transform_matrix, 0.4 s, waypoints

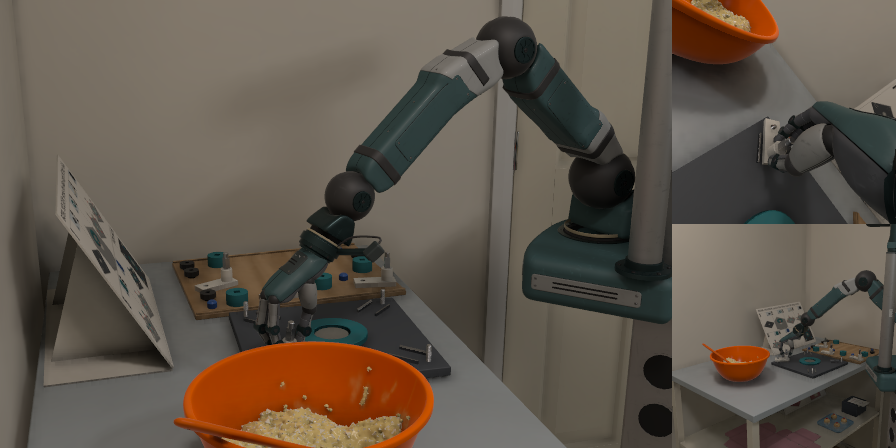R 366 568 59, 0 0 -100, 50 87 0, 16, tips 16 31 125, 24 64 126, 6 62 125. Base. Camera -313 1590 606, 48 -83 -28, -86 -50 0
matrix: -0.869 0.495 0.002 0.366 0.495 0.869 0.003 0.568 0.000 0.003 -1.000 0.059; gripper: 0.016; thumb: 0.016 0.031 0.125; index: 0.024 0.064 0.126; middle: 0.006 0.062 0.125
base: 0.000 0.000 0.000

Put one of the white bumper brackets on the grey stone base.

matrix: -0.862 0.506 0.001 0.366 0.506 0.862 -0.002 0.568 -0.002 -0.001 -1.000 0.053; gripper: 0.001; thumb: 0.015 0.034 0.124; index: 0.023 0.061 0.125; middle: 0.006 0.060 0.125
base: 0.001 0.000 0.001
